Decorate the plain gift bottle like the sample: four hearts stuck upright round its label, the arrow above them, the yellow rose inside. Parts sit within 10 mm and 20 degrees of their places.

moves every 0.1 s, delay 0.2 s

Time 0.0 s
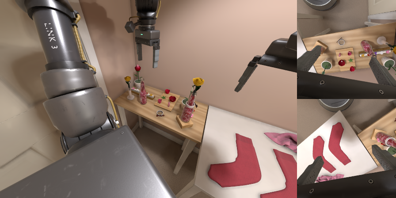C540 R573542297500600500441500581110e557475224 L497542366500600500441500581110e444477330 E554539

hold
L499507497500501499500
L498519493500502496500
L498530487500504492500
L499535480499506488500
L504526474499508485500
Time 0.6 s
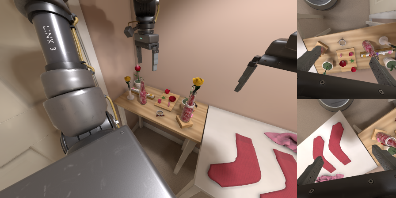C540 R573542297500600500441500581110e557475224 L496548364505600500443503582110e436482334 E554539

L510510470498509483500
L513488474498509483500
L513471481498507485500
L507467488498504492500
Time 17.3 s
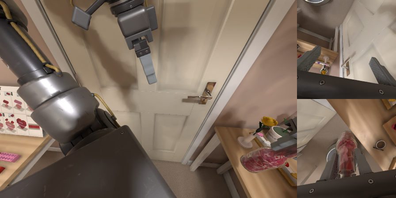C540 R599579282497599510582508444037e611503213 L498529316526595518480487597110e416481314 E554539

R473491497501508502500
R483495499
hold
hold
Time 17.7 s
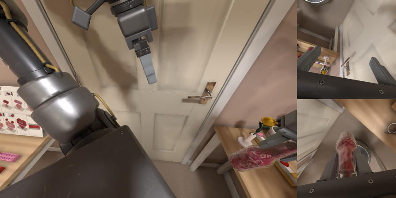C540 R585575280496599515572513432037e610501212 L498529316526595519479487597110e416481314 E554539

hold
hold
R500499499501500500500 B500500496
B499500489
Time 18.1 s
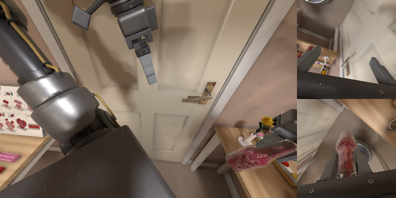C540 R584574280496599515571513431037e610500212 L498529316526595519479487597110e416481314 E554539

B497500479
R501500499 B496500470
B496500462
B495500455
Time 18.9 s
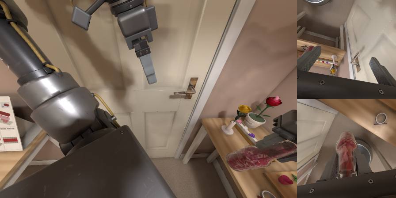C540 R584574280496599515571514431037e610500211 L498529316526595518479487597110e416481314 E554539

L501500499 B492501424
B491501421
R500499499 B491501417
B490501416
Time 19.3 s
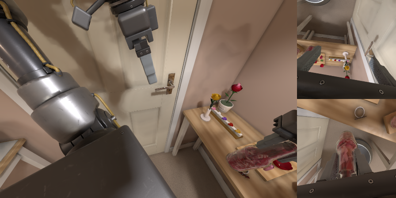C540 R584574280496599515571514431037e609500207 L499529316526595519479487597110e419481316 E554539

B490501414
B490501413
B491501413
B491501414
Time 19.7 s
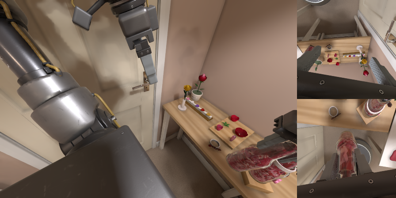C540 R584574280496599515571514431037e610500211 L499529316526595519479487597110e416481314 E554539

B491501417
B491501421
B491501424
B492501428
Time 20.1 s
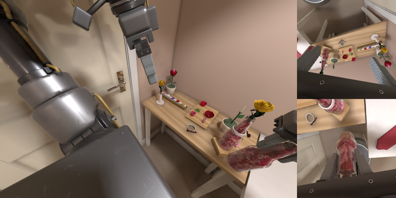C540 R584574280496599516571514431037e610500211 L499529316526595519479487597110e416481314 E554539

B493501434
B493501440
B494501446
R499499500 B495500454
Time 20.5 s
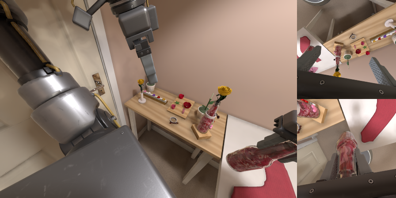C540 R584574280496599516571514431037e610500211 L499529316526595519479487597110e416481315 E554539

L498499500 B496500462
B496500469
R499499501 B498500477
B499500486
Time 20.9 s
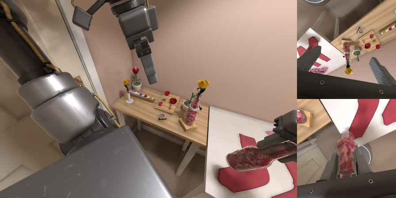C540 R584574280496599516571514431037e610500210 L498528316526595519479487597110e417481315 E554539

hold
R500500501
L499500500
hold
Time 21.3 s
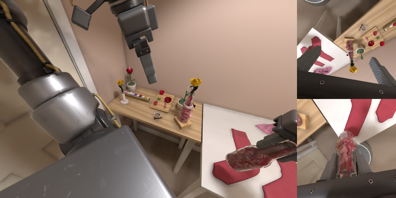C540 R584574280496599516571514431037e610500212 L498528316526595519479487597110e416481314 E554539

hold
R499500501 L500501501500501500495
R493504506502500501500 L500507511500506502500
R485509513504500503500 L499515524501513503491
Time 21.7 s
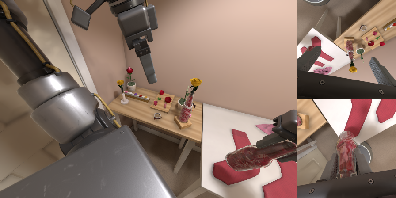C540 R584574280496599515571514431037e610500212 L498528316526595519479487597110e416481314 E554539

R476514520507500505500 L498523537502522505500
R471517525510500507500 L498528544503530507493
R466519530513500510500 L497530545503535508500
R463521533516501512500 L497531544504537507493
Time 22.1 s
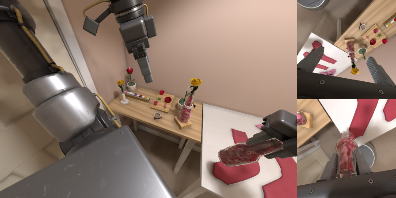C540 R579577284493598520570519431037e611504215 L498533324526595516495485599098e416484321 E554539

R461521535517501513500 L497530542504538506500e503512521
R459522537517501512500 L496531542505539506493e503508515
R458521537517501512500 L495531541505540505500e505508515
R458521537517501512500 L495531540504540504492e507511519
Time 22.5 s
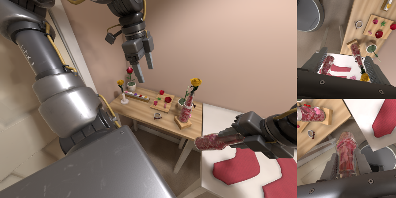C540 R563587298478589541565544438037e617520223 L497547342522597507549483586078e418490333 E554539

R458520537517501512500 L495532540504540504500e509507515
R459520537516501512500 L495533540504539503493e511505514
R459521537515501511500 L495533539505540502500e511507516
R459521537515502511500e489556525 L495533538505540502493e512511519
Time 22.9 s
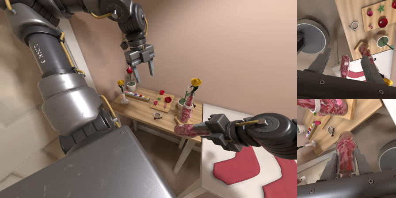C540 R549594311468576557557564448037e617534230 L495557356519598501583483554069e420493338 E554539

R459521536515502511500e486560522 L494534538505540501500
R459521536515501511500e483565519 L493535538504540501493
R460522535516501511500e478569516 L493534537504541501500
R460523534516501510500 L494535536505541500500
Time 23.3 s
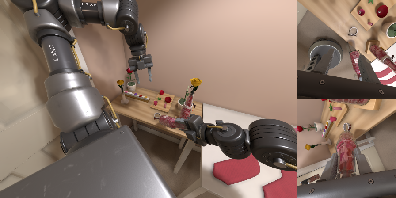C540 R531603327459555572543582462037e611561242 L493572372516599497599484497049e426498347 E554539

R462524533516502510500 L494534536505541500500
R463526532516501510500 L493535535505541499500
R467529528515501510500 L492536535505541499500
R474530522513501507500 L492536534505541499500
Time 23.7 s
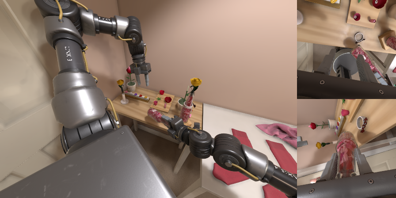C540 R516612340454533582531593479037e599587246 L490586387513599494583486445048e433502354 E554539

R484529513508501504500 L492536535505542499500
R492527506505501502500 L492535535505542499500
R499521501 L492535534505541499500
R499516499 L492535533505541499500
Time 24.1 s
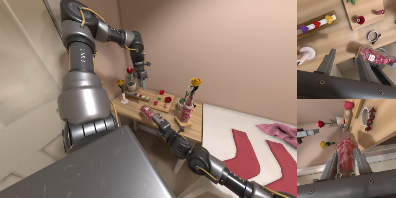C540 R507622347452518586523597492037e589601247 L488598398511599493547489413048e439505358 E554539

R500510499e497503499 L490535534505541498500
R500508500 L490534535506539498500
L491530533505532499500
R499504500 L493525528504525499500
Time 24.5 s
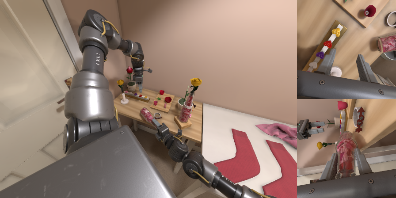C540 R507629348453516587522597494037e586606245 L484612412509599494494494400048e449512365 E554539

L496515517503515499500
L498506507
hold
hold
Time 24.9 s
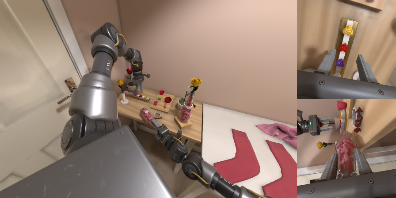C540 R507630348453515587521598495037e585607245 L481622422508600496460499408048e455520370 E554539

hold
hold
hold
hold
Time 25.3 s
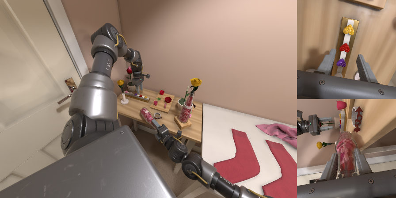C540 R507630348453516587522597494037e585607245 L481622423509600497459501409048e455520370 E554539

hold
L501510501
L502520501
L502527501
L502525501
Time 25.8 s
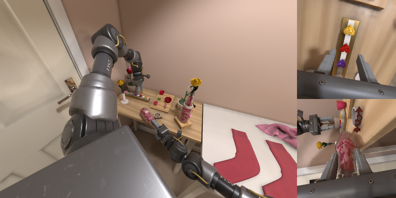C540 R507630348453516587522597494037e585607245 L481625423508600497460501409048e455520370 E554539

L501519500
L501513499
L501507499
hold
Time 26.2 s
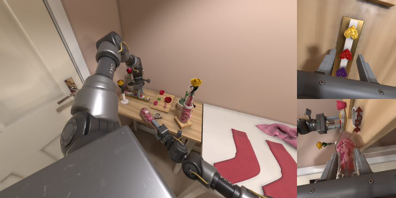C540 R507630348452516587522597494037e585606245 L481633423508600497459500409048e457526372 E554539

hold
L500499500500500500477
hold
hold
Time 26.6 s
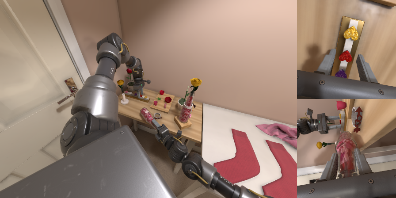C540 R507630348453516587522597494037e585606245 L482635423509600497460501409048e457528373 E554539

hold
L500500499
hold
hold
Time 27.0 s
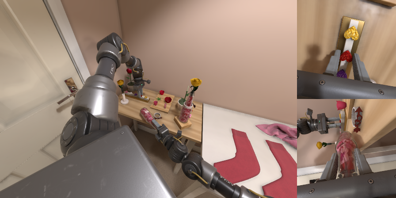C540 R507630348453516587522597494037e585606245 L482635423508600497460500409028e457528373 E554539

L500492500
L500483500500498500500
L501468498500491501500
L503458493499481502500
L506455485498470502500
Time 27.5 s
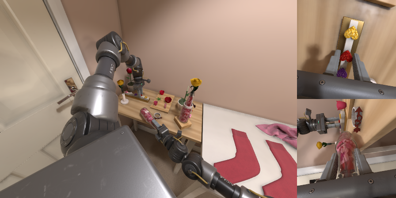C540 R507630348452516587522597494037e585606245 L482632423509600497460501408028e457526372 E554539

L508461477497461502500
L510474469497456503500
L512485464496455503500e480492492
L513495459496455503500
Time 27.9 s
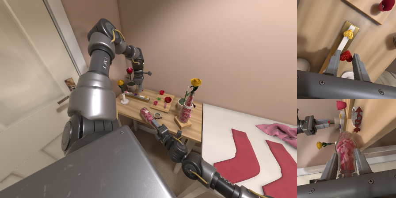C540 R507630348453516587522597494037e585606245 L483616418508600498495498400028e452515368 E554539

L513500457497455502500
L513505455497455502500
L513507454497455502500
L512508455497455502500
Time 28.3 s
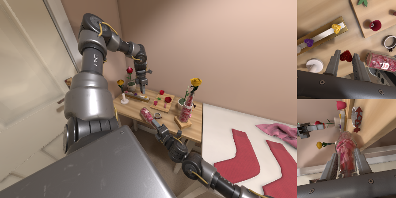C540 R507630348453516587522597494037e585606245 L488613403505600498552495415028e445513365 E554539

L510507455497455502500
L509505456496454502500
L508504457496453503500
L509501461496453503500
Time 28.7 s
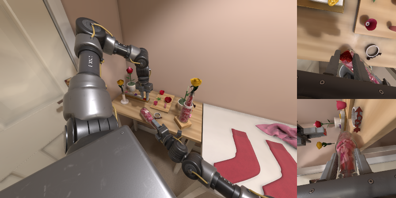C540 R507630348453516587522597494037e585606245 L493615386505600497591495459028e440516365 E554539

L509500463497454503500
L510499467497459502500
L509499473497468502500
L506499484498480501500
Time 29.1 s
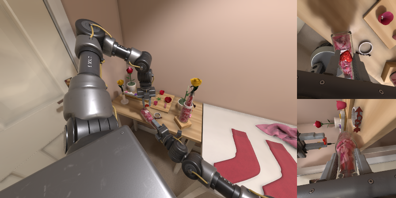C540 R507630348453516587522597494037e585606245 L496616371503600495598498520028e440516365 E554539

L503500493
hold
L500500500499500500500
hold
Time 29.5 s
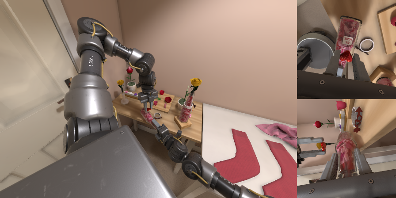C540 R507630348453516587522597494037e585606245 L499616363503600494587500548028e443515366 E554539

hold
hold
R500497500
R500494500500499499500
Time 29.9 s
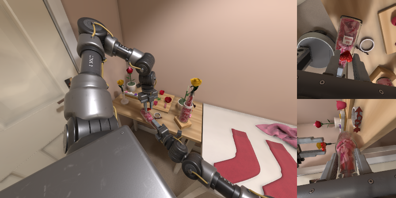C540 R507630348453516587522597494037e585606245 L499616363503600493587501548028e443515366 E554539

R501492500502499495500
R501493500506498491500
R500498499507498490500
R499502499506498492500
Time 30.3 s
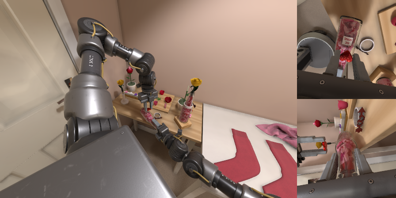C540 R507628348453517586526596495037e586605246 L499616363503600493587501548028e443515366 E554539

R500505500504499496500
R500505500
R500504500501500500500
R500501499
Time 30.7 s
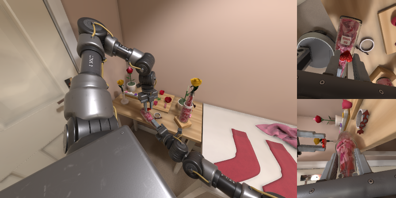C540 R507630348452516586535594502037e586604247 L499616363503600493588500548028e443515366 E554539

hold
hold
hold
L500507497501500501500
L499514495502500503500
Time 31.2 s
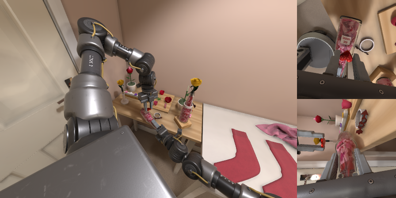C540 R507630348452515586535594503037e586604246 L499616363503600493588500548028e443515366 E554539

L499518495
L500516497
L501512498
L500508499500500500500
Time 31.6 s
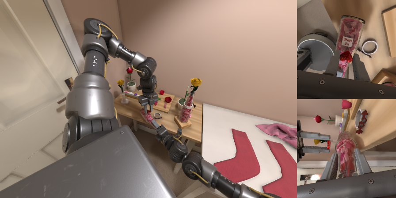C540 R507630348452515586535594503037e586604246 L498621362500600495587502548028e447516367 E554539

hold
L500501499500500500510
hold
hold
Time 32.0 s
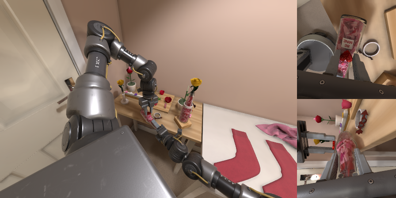C540 R507630348452515586535594503037e586604246 L499624362500600495587502548028e448518368 E554539

hold
L500499500
L500495501
L500492502
L499493503
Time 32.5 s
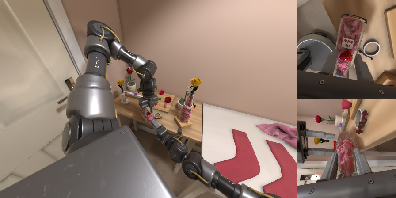C540 R507630348452515586535594503037e586604246 L499624362501600495587502548038e448518368 E554539

L498497504
L498499504
L499500502
hold
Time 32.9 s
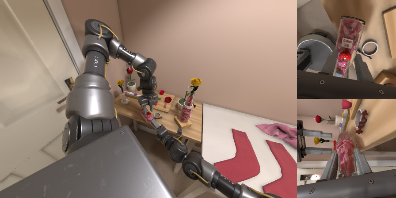C540 R507630348452515586535594503037e586604246 L498622363501600495587502548038e447517367 E554539

L500500499500500501471
hold
hold
hold
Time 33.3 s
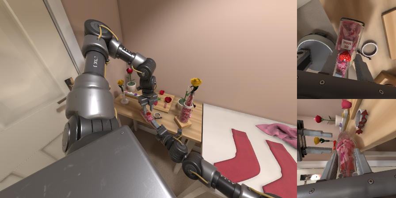C540 R507630348452515586535594503037e586604246 L498622363500600495587502548038e447517367 E554539

hold
hold
L501500500
L501502500
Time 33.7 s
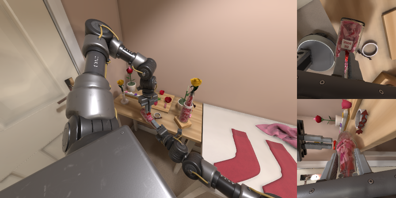C540 R507630348452515586535594503037e586604246 L498622363500600494587503548009e447517367 E554539

L501504500
L500504499
L500503499
L500502499
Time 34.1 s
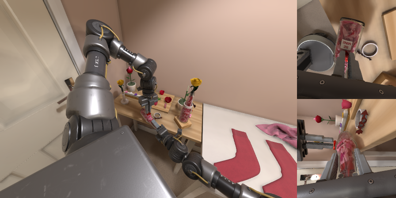C540 R507630348452515586535594503037e586604246 L498623363500600494587503548009e448517368 E554539

L500502500
L500503500
hold
hold
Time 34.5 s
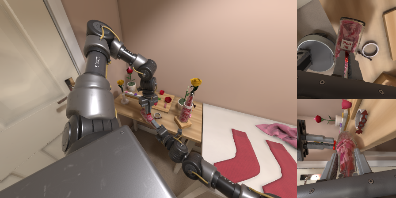C540 R507630348452515586535594503037e586604246 L498623363500600494587503548009e448517368 E554539

L500498500
L499494501501500499538
R500499500499500499500 L499494501
R500500500
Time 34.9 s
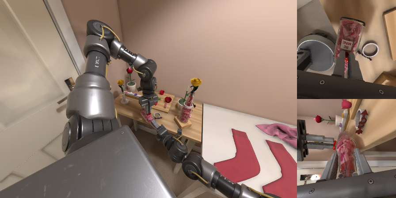C540 R507630348452515586535594503037e586604246 L498623363500600494587503548009e448517368 E554539

hold
hold
hold
L501500499
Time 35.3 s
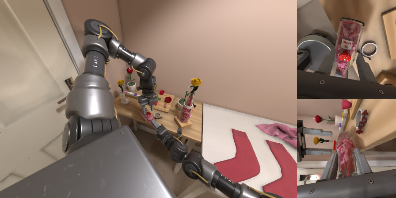C540 R507630348452516586536593502037e586604247 L498622363501600495587502548047e447517367 E554539

L503503498
L506506496
L505508497
L503507498
